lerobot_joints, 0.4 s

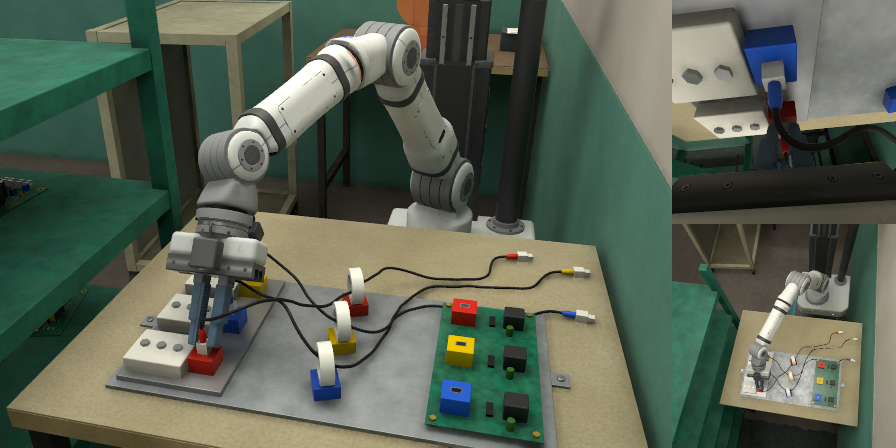R joints 22 33 73 21 41 -33, 770 -227 54, 61 1 -79, 1 100 2, 13. Torso joints 194. Base. Camera 1337 72 519, -87 -21 -45, -23 97 0
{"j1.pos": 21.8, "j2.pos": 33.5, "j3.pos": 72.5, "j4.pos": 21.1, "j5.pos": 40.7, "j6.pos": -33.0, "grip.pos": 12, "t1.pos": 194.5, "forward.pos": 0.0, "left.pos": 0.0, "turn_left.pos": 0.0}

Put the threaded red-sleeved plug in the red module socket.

{"j1.pos": 21.7, "j2.pos": 33.5, "j3.pos": 72.4, "j4.pos": 21.1, "j5.pos": 40.8, "j6.pos": -32.9, "grip.pos": 21, "t1.pos": 194.5, "forward.pos": -0.1, "left.pos": 0.0, "turn_left.pos": 0.0}
